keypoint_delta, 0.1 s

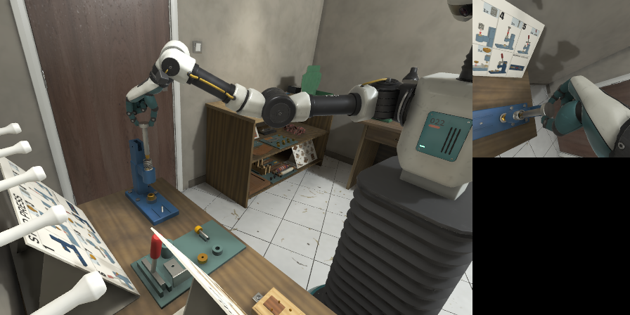R -268 244 735, -1 99 17, -100 0 -7, 15, tips 15 26 124, 15 67 125, 7 45 62, -10 43 56, -22 41 51. Base. Camera 559, 3 42 90, 100 -7 0

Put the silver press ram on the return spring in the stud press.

R500500500486499499515500502t501515496i502485496m500500500r500500500l500500500 B500500500
